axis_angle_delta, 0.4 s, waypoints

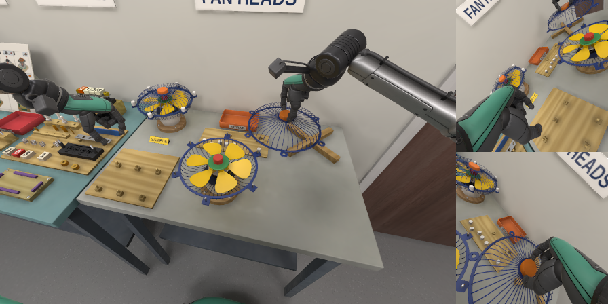R 591 -38 201, 3 1 -100, 94 33 3, 20, tips 15 24 124, 16 73 125, 6 45 63, -10 43 56, -22 42 51. L 428 426 172, 0 0 -100, -90 43 0, 21, tips 15 -22 124, 15 -72 125, 6 -43 74, -10 -40 66, -22 -39 59. Base. Head 13 42. Camera 110 19 512, 68 17 -72, 22 -97 -1

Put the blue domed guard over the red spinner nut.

right position: -10.5 11.2 2.6; rotation: -0.11 0.68 0.73 0.7; gripper: 0.5; thumb: 0.1 1.5 -0.3; index: 0.1 -1.4 -0.3; middle: 0.0 0.0 0.0; ring: 0.0 0.0 0.0; little: 0.1 -0.1 0.1
left position: 0.0 0.0 0.0; gripper: 2.1; thumb: 0.0 0.0 0.0; index: 0.0 0.0 0.0; middle: -0.1 0.0 0.0; ring: 0.0 0.0 -0.1; little: 0.0 0.0 0.0
base: 0.0 0.0 0.0
